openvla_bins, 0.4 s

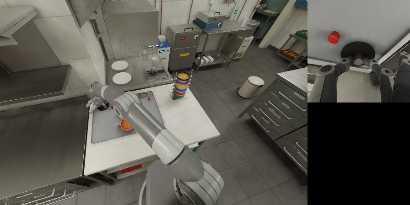R -455 14 1025, -26 37 89, -81 41 -41, 22, tips 0 -25 175, 30 112 166, 0 20 178, -30 113 166. Base. Camera 1689, 0 -64 -77

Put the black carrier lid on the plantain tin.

128 115 113 128 128 128 13 128 128 128 128 120 133 128 128 128 128 121 132 128 128 128
